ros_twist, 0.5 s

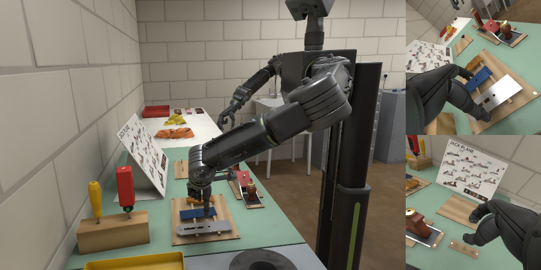R 347 -279 1029, -3 37 -93, 100 8 0, 32, tips 12 17 104, 20 62 105, 5 62 106, -8 34 56, -18 34 49. L 450 307 941, 0 0 -100, -16 99 0, 81, tips 12 9 104, 20 -89 104, 5 -89 105, -8 -34 55, -18 -33 50. Base. Camera 420 1017 1357, 4 -96 -27, -100 -3 -3

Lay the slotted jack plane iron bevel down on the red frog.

right_twist: {linear: {x: 0.000, y: 0.000, z: 0.000}, angular: {x: 0.00, y: 0.00, z: 0.00}}
right_gripper: {position: 0.033}
right_thumb: {thumb_x: 0.000, thumb_y: 0.000, thumb_z: 0.000}
right_index: {index_x: 0.000, index_y: 0.000, index_z: 0.000}
right_middle: {middle_x: 0.000, middle_y: 0.000, middle_z: 0.000}
right_ring: {ring_x: 0.000, ring_y: 0.000, ring_z: 0.000}
right_little: {little_x: 0.000, little_y: 0.000, little_z: 0.000}
left_twist: {linear: {x: 0.000, y: 0.000, z: -0.028}, angular: {x: 0.00, y: 0.00, z: 0.00}}
left_gripper: {position: 0.062}
left_thumb: {thumb_x: 0.000, thumb_y: -0.014, thumb_z: 0.002}
left_index: {index_x: 0.000, index_y: 0.018, index_z: 0.001}
left_middle: {middle_x: 0.000, middle_y: 0.018, middle_z: 0.000}
left_ring: {ring_x: 0.000, ring_y: 0.000, ring_z: 0.000}
left_little: {little_x: 0.000, little_y: 0.000, little_z: 0.000}
cmd_vel: {linear: {x: 0.000, y: 0.000}, angular: {z: 0.000}}
